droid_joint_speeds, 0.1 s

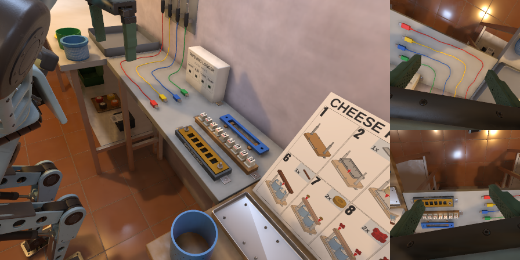R joints 43 131 36 116 147 -101 43, 312 -299 307, 0 0 -100, 0 100 0, 110. L joints 162 11 -89 72 -58 107 -114, 498 32 289, 0 0 -100, 0 100 0, 110. Torso joints 260. Base. Camera 71 -758 506, 58 50 -64, 71 -70 10

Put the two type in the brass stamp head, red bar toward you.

[-0.04, 0.12, -0.21, -0.01, -0.05, 0.20, 0.44, 0.36, -0.01, -0.01, 0.00, -0.02, 0.00, 0.00, -0.01, 0.00, 0.000, 0.000, 0.000, 0.00]
